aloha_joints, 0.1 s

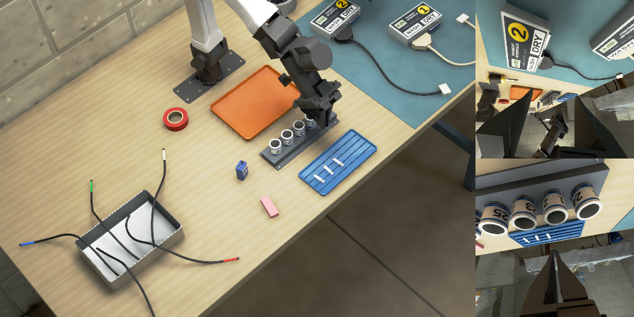R joints 9 -4 123 20 94 5, 425 -250 83, 64 3 -77, -4 100 1, 6. L joints 57 -24 127 40 90 -17, 220 73 129, 32 -51 -80, 93 31 17, 75. Camera 1232 -1024 1538, -49 32 -81, 66 75 -10
[1.000, -0.419, 2.217, 0.701, 1.563, -0.301, 1.00, 0.157, -0.063, 2.153, 0.355, 1.639, 0.093, 0.08]

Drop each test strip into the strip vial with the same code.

[1.000, -0.419, 2.217, 0.701, 1.563, -0.301, 1.00, 0.136, -0.259, 2.336, 0.267, 1.629, 0.061, 0.06]
